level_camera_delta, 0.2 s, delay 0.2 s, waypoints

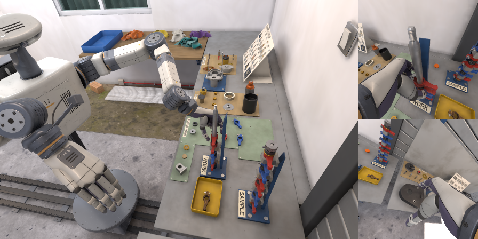R -221 429 258, 0 100 0, 88 0 -48, 96, tips 15 -12 123, 21 106 124, 4 106 125, -13 107 122, -28 104 102. L 90 617 580, 25 87 -43, -87 0 -50, 34, tips 16 -13 124, 15 -81 125, 6 -44 74, -10 -41 63, -22 -40 58. Camera 833, -6 67 74, 100 9 0

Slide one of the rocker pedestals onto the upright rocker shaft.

R501500500500500500500 L499495503500500500501t500500500i500500500m500500500r500500502l501500501
